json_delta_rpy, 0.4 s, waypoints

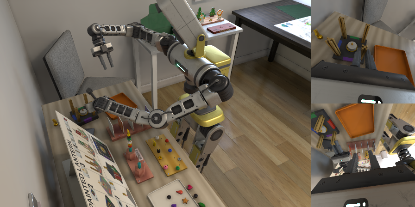R 373 -339 256, -9 56 -82, -99 -15 0, 32. L 521 -241 103, 13 -81 -57, -99 -16 0, 14. Base. Camera 678 885 1003, -34 -69 -64, -89 45 -1

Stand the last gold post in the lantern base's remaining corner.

{"right": {"position": {"x": 0.3, "y": -0.2, "z": -0.1}}, "left": {"position": {"x": -0.1, "y": 0.2, "z": -25.0}, "rotation": {"roll": 0.2, "pitch": 0.2, "yaw": 0.0}, "grip": 0.00}, "base": {"forward": -0.2, "left": 0.0, "turn_left": 0.0}}
